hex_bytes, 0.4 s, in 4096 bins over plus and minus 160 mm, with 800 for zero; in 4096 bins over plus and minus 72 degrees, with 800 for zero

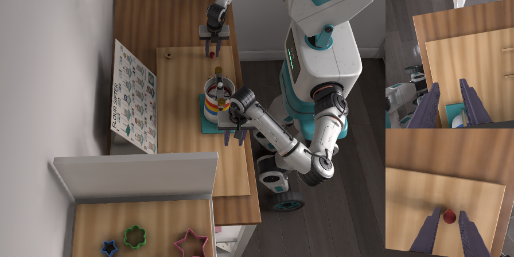R 125 1531 1294, 0 100 0, 100 0 5, 35. L 172 1299 706, 1 100 0, -100 1 -4, 38. Base. Camera 1569, 2 86 50, 100 -2 0

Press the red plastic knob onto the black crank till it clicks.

8007FF7CD800800800FFF800800800800800800B3C800800800
